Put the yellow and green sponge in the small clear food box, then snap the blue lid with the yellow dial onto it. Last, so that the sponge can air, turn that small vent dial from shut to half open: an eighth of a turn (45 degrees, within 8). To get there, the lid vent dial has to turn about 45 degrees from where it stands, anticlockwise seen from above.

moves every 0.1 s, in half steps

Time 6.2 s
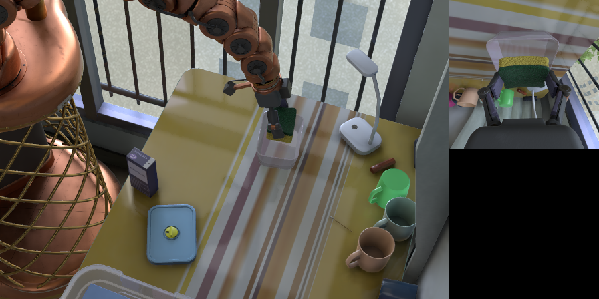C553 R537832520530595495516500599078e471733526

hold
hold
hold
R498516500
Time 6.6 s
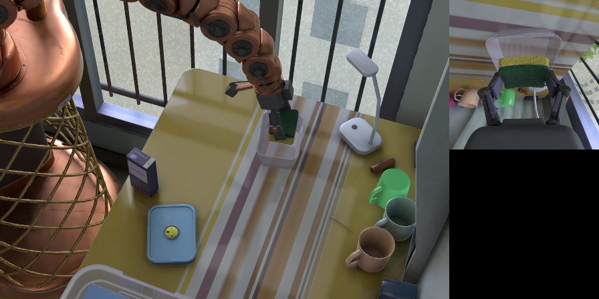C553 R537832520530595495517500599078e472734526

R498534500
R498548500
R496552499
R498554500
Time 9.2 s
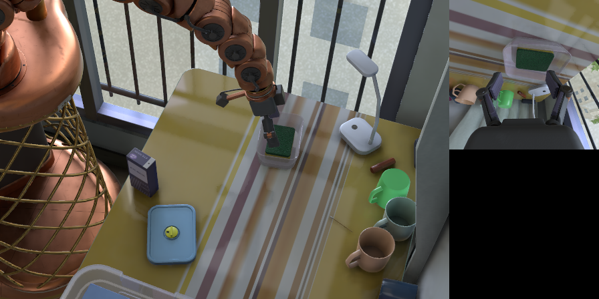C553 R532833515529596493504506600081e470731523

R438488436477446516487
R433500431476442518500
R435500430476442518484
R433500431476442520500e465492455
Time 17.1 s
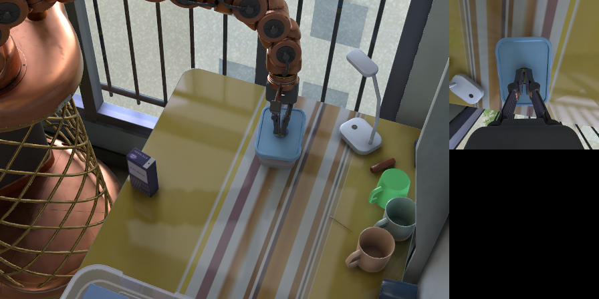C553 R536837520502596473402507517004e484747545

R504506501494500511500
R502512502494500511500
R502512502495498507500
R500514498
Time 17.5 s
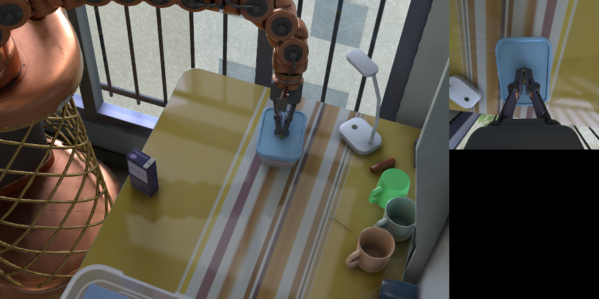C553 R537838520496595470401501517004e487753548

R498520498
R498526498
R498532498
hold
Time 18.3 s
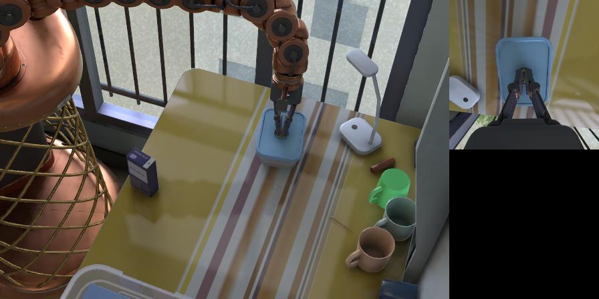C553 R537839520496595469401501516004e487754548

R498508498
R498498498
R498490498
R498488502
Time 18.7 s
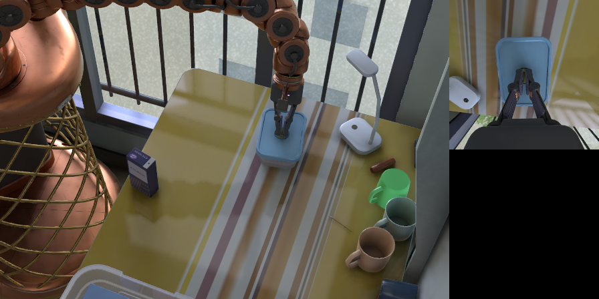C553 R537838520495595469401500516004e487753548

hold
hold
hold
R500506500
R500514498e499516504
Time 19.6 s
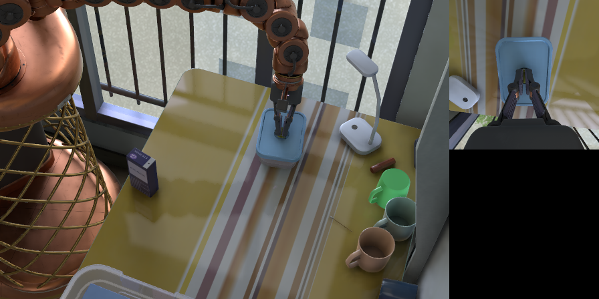C553 R537838520496595469401501516004e487753548

R498516498500472502500
R498516498500464502500
R498516498502458502500
R498516498502456502500
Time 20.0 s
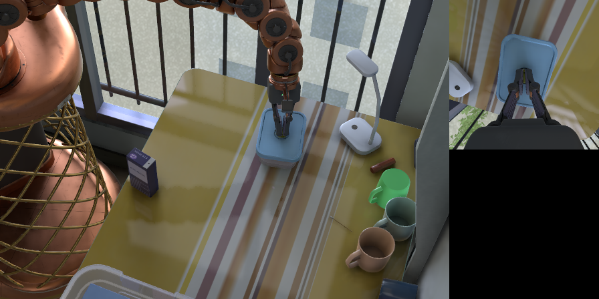C553 R537839520504595469400501490004e485748546

R498516498500456502500
R498516498500456502500
R498516498500456502500
R498516498500458502500
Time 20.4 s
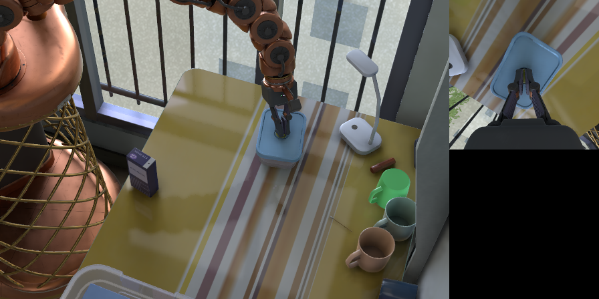C553 R537839520513595472409501459004e482742542

R498516498500466502500
R498514498500474502500
R498508498
R498500500
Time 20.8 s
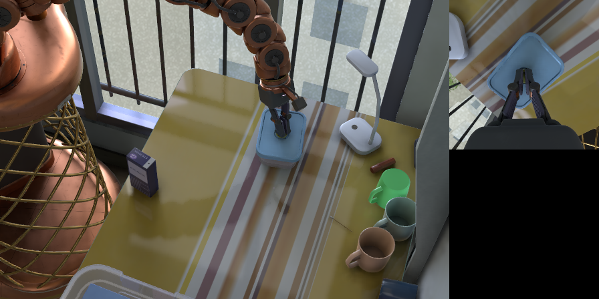C553 R538839520518595475418501443004e480740540

hold
hold
hold
R500500498500498500510
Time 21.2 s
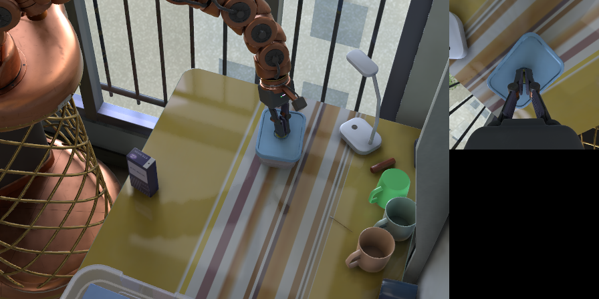C553 R537838520518595475418500443004e480740540

R500500498500498500508
hold
hold
R498492500
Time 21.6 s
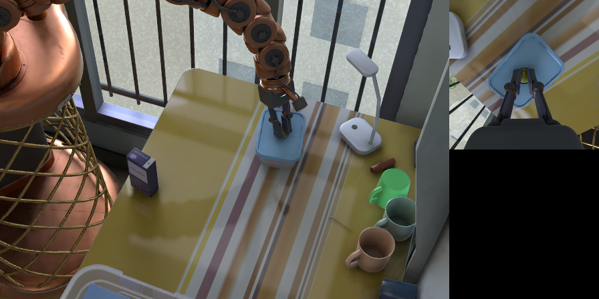C553 R537838520518595475418500442014e480740539

R498478500
R498456502502500498510
R494438501505500497500
R482426501509498494540
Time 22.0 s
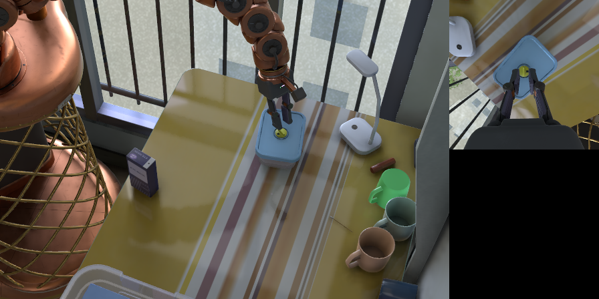C553 R536828520520595477419503442021e477733538

R469424503516498489538
R460430505521496485540
R456440506523496486540e430438437
R464452506521496487540e437456440
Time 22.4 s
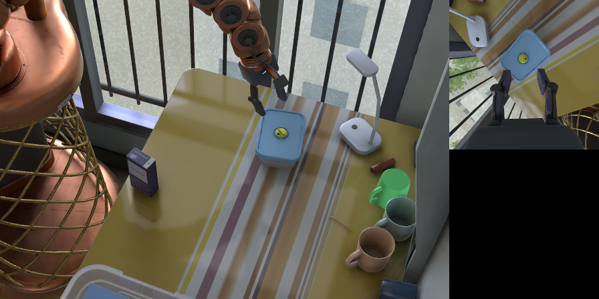C553 R528814522530595491421519441055e464717528

R475468504514498490540
R487480502509498494537
R494494501
hold
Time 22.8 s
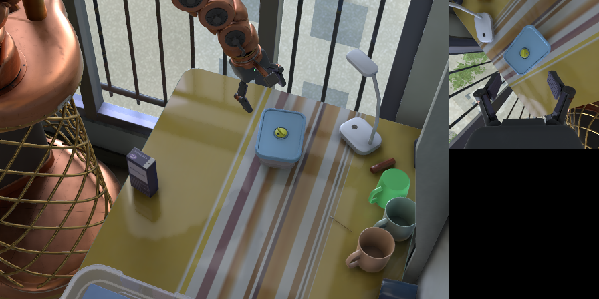C553 R525811522534594496423526442090e457713522

R500500500
hold
hold
hold
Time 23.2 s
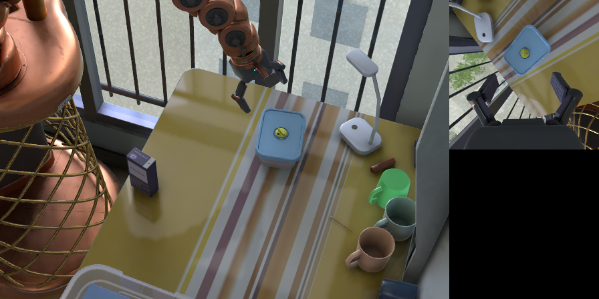C553 R525811522534594496423526442096e457714522

hold
hold
hold
hold
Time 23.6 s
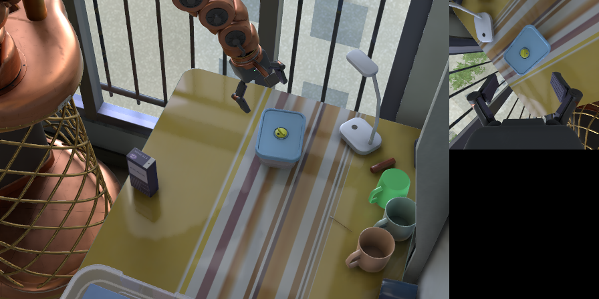C553 R525811522534594496423526442096e457714522

done
